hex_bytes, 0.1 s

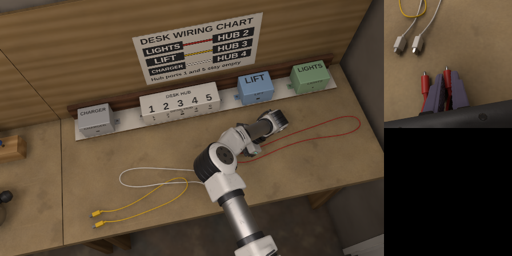R 63 1165 479, -70 68 -22, -30 0 96, 12. Base. Camera 1180, -6 89 45, 100 6 0

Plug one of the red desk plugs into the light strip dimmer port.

800800800800800800FF5800800800
